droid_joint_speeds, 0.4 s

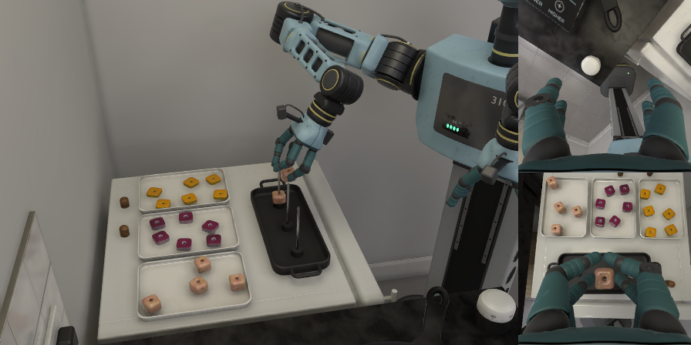R joints 130 67 -121 139 -108 91 12, 424 -281 180, 45 -31 -84, -56 -83 1, 2, tips 19 -12 127, 19 6 126, -19 20 131, -19 -21 130. L joints 118 47 -89 109 -64 104 -25, 399 164 284, 0 0 -100, 0 -100 0, 112, tips 19 66 131, 19 -66 131, -19 -66 131, -19 66 131. Torso joints 683. Base. Camera 1164 384 837, -59 -59 -56, -70 71 -1

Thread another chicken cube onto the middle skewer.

[-0.10, 0.00, -0.06, 0.02, -0.14, -0.07, 0.06, 0.99, 0.000, 0.000, 0.000, 0.000, 0.000, 0.000, 0.000, 0.000, 0.000, 0.000, 0.000, 0.000, 0.00, 0.00, 0.00, 0.00, 0.00, 0.00, 0.00, 0.00, 0.000, 0.000, 0.000, 0.000, 0.000, 0.000, 0.000, 0.000, 0.000, 0.000, 0.000, 0.000, 0.000, 0.000, 0.000, 0.000]
